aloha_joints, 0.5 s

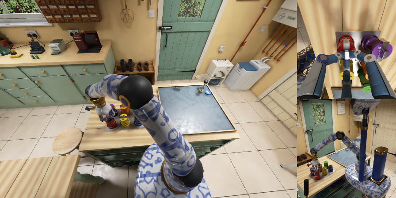R joints -44 37 7 89 -6 54 82, 398 387 119, 1 0 -100, 87 -49 1, 10, tips 0 -13 145, 12 7 145, -10 6 145. Torso joints 583. Base. Head -4 50. Camera 16 144 743, 64 -5 -76, -8 -100 0
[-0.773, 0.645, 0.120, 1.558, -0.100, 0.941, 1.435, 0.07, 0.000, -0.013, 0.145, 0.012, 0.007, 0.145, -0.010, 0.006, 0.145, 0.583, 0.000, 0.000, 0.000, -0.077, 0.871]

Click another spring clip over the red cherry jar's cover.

[-0.774, 0.657, 0.118, 1.558, -0.100, 0.933, 1.434, 0.00, 0.000, 0.000, 0.138, -0.005, -0.003, 0.135, 0.006, -0.003, 0.134, 0.582, 0.000, 0.000, 0.000, -0.076, 0.871]
